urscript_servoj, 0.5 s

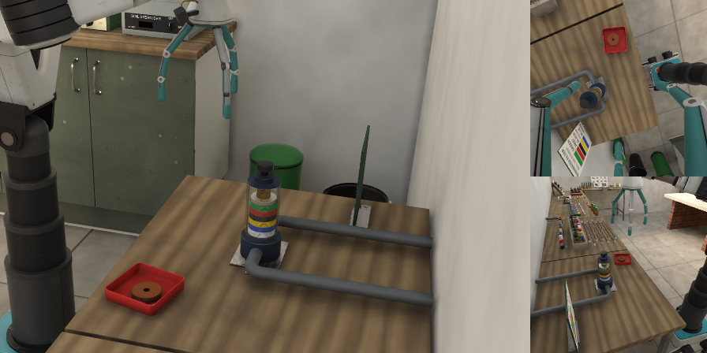R joints 105 38 -85 97 -77 102 107, 483 -97 328, 0 0 -100, -69 72 0, 161, tips 0 -87 200, 75 43 200, -75 43 200. Torso joints 389. Base. Camera 918 -1272 739, -23 88 -41, 96 28 5
servoj([1.8348, 0.6591, -1.4813, 1.6857, -1.3524, 1.7814, 1.8630])
rq_move(21)
set_thumb([0.000, -0.087, 0.200])
set_index([0.075, 0.043, 0.200])
set_middle([-0.075, 0.043, 0.200])
set_torso([0.389])
set_base([0.000, 0.000, 0.0000])

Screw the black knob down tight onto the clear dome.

servoj([1.8345, 0.6587, -1.4818, 1.6843, -1.3520, 1.7815, 1.8628])
rq_move(0)
set_thumb([0.000, -0.096, 0.200])
set_index([0.084, 0.048, 0.200])
set_middle([-0.084, 0.048, 0.200])
set_base([0.000, 0.000, 0.0003])
